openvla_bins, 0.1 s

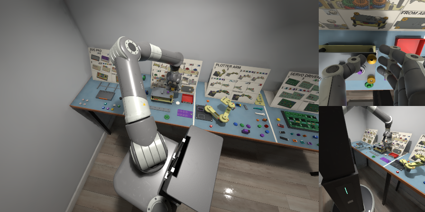R 113 -149 1015, 3 56 83, 97 18 -15, 29, tips 0 -27 176, 30 25 178, 0 26 178, -30 25 178. Base. Head -64 56. Camera 874, 0 -56 -83

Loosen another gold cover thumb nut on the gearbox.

128 128 129 126 148 159 41 128 131 128 128 125 128 128 125 128 128 125 129 128 128 128 128 128
